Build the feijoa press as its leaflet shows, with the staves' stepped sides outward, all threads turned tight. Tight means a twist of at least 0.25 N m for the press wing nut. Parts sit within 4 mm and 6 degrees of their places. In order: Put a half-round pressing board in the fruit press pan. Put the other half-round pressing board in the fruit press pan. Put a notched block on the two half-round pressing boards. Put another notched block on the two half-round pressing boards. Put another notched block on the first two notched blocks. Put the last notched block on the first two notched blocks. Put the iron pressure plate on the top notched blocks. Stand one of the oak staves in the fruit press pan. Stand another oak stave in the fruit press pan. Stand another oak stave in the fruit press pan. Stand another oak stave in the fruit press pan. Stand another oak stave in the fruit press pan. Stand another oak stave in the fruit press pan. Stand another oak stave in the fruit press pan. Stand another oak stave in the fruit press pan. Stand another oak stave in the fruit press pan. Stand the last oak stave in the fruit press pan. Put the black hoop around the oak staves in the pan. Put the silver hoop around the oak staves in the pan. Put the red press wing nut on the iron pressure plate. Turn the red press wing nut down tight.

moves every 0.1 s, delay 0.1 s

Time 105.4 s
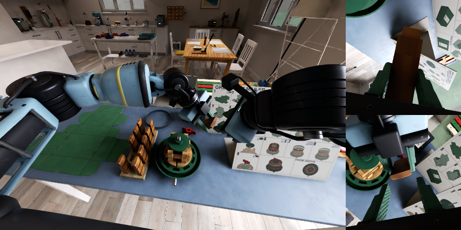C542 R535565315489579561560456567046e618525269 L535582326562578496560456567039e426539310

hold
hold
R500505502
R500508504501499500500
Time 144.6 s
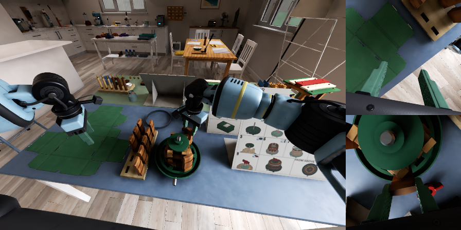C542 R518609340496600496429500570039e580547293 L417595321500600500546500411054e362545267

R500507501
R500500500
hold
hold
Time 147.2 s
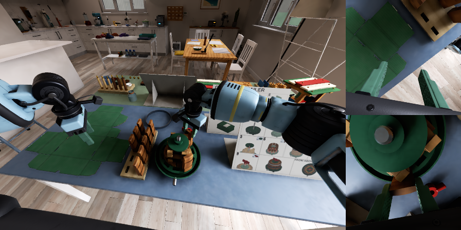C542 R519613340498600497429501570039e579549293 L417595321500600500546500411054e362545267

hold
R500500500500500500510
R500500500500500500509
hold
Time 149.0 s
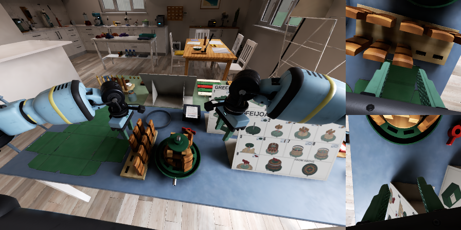C542 R558594320498600501496499600048e619538271 L448609337500600500487500401046e384551293

R559502470499533500500
R559501470499533499500
R559501471499532499500
R557500472500531499500
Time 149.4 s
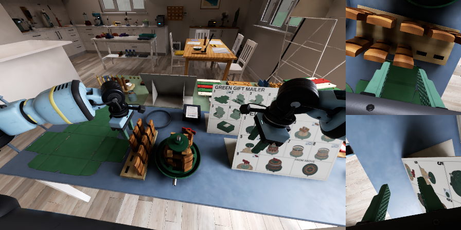C542 R580594309499600500538500592048e635540249 L448608337500600500487500401046e384551293

R553500473499529499500
R540500479499522499500
R525501487499514499500
R512500494500507499500
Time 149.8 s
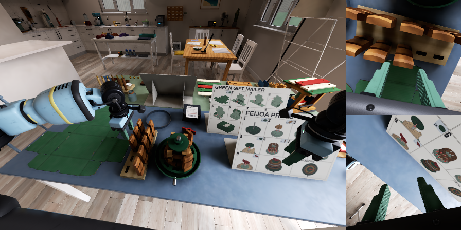C542 R600594299500600500571500571048e641542233 L448608337500600500487500401046e384551293

hold
R500500500500500500500
hold
L500501500
L500505500
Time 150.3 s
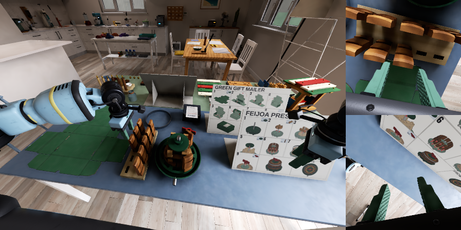C542 R601594298500600500572500569048e641542232 L448609337500600500487500401046e384551293

L500511500
L500518500
L500524500
L500522500
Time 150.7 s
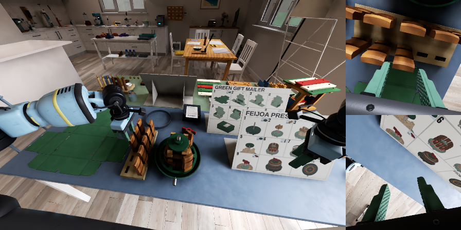C542 R601594298500600500572500569048e641542232 L448614337500600500487500401046e384554293

L500515500
L500507500
hold
hold
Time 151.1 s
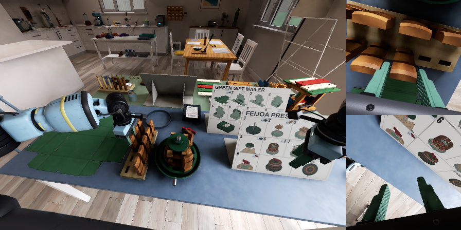C542 R601594298500600500572500569048e641542232 L448620337500600500487500401046e385556293

L500500500500500500480
hold
hold
hold
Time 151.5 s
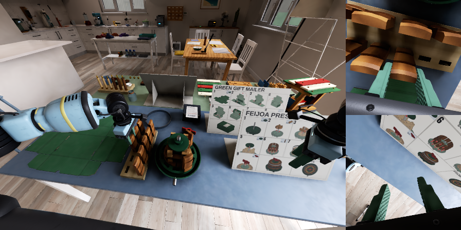C542 R601594298500600500572500569048e641542232 L448620337500600500487500401039e385556293

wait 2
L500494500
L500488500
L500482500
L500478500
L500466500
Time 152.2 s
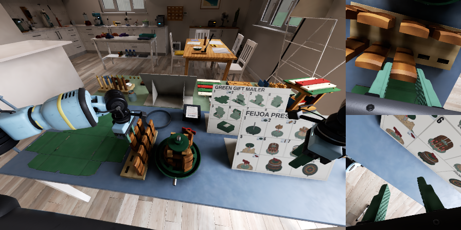C542 R601594298500600500572500569048e641542232 L448613337500600500487500401039e384554293

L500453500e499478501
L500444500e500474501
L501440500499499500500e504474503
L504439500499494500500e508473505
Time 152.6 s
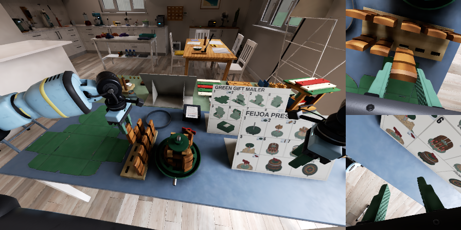C542 R601595298500600500572500569048e641542232 L448591337500600500488500401040e384544293

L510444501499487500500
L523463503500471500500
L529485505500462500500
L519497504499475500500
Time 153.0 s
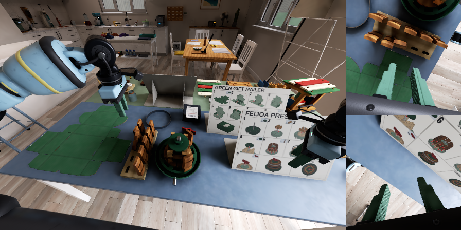C542 R601595298500600500572500569048e641542232 L455574338500600500518500402026e392536298

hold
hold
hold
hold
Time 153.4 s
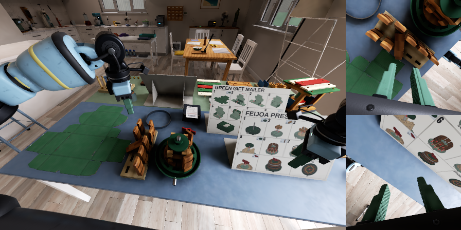C542 R601595298500600500572500569048e642542232 L457574339500600499532499405026e394536299

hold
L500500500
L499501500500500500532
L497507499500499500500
